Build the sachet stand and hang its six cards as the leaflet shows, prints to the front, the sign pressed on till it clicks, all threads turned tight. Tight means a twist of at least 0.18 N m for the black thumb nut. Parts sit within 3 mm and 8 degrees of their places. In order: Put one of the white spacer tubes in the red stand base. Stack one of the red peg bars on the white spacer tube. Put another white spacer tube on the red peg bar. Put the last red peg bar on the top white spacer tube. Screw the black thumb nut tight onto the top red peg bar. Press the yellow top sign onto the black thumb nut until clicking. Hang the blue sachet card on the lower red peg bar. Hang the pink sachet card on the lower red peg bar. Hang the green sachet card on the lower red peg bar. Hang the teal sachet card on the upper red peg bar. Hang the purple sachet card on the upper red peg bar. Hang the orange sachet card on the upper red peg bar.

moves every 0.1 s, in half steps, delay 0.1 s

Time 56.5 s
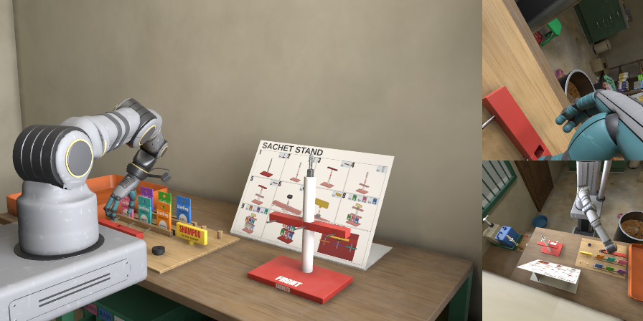C511 R417600576483595527437510423042t513512605i518567606m503566605e442528511

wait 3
R502498498
R504496499
hold
hold
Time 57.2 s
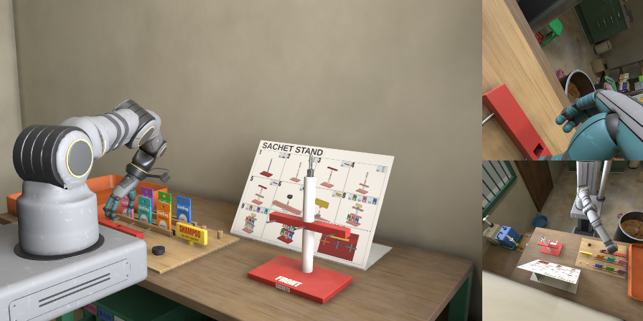C511 R417600576483595527436511423042t513512605i518567606m503566605e442528511

hold
R500508500
R500518500
R500526500
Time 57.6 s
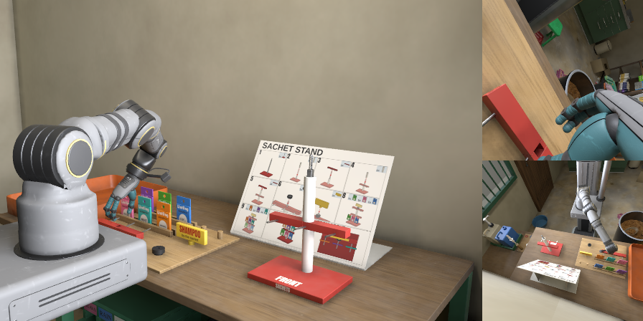C511 R417602576483595527436510423042t513512605i518567606m503566605e441529511

R500530502
R500532502
R499534504
R499534504
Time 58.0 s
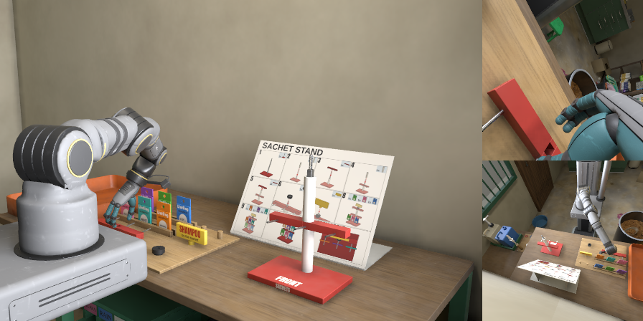C511 R417607577483595527436510423042t513512605i518567606m503566605e440534512

R500530502
R500520500
hold
hold
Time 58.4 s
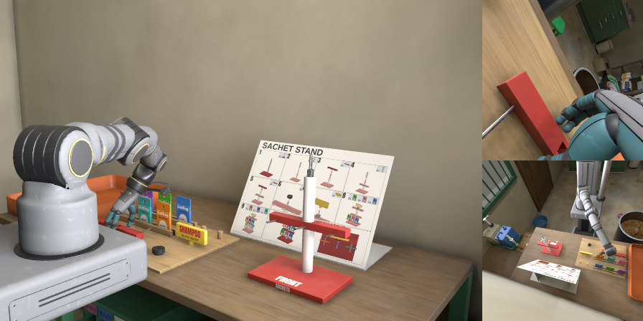C511 R417611577483595527436510424042t513512605i518567606m503566605e438538513

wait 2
Rt500506500i499494500m500495500
R500500500
Ri500494500m500495500
Rt500505500i500493500m500495500
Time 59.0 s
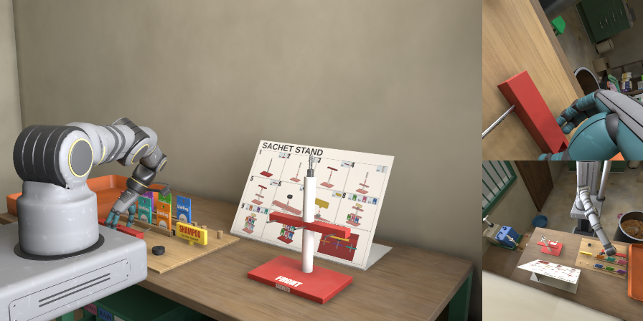C511 R417611578483595527436511424033t513516605i517562606m504562605e438539513

Rt500505500i500493500m500495500
Rt500505500i500493500m500495500
Rt500505500i500498500m500495500
Rt500500499i500498499m500495500
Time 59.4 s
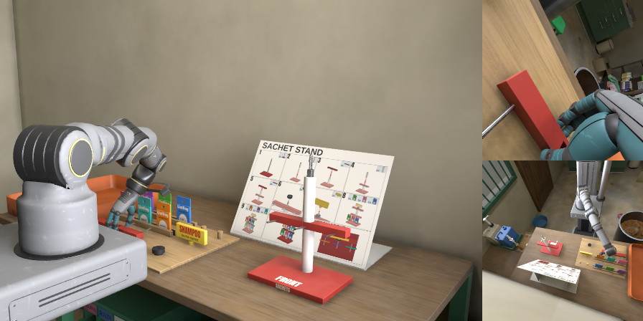C511 R416611578483595527436510423024t513520605i518556606m504557605e438539513

Rt500503499i500495499m500499500
Rt500510498i500491498m500498499
Rt501518496i500488497m500497498
Rt502521494i499487496m500495498
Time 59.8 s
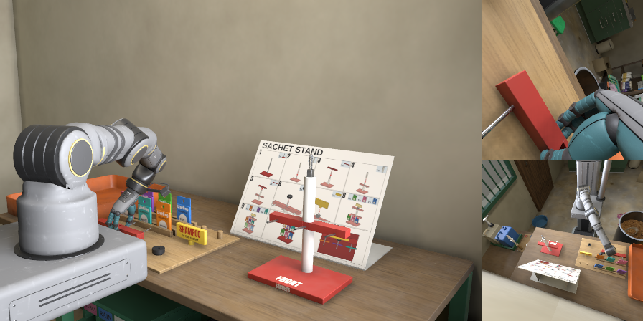C511 R416611578483595527436510424022t513520605i518554606m504555605e438539513

R502490498m500495498
R502472498t502520494i499486495
R503454496502502500500m500494498
R505440493502504500500
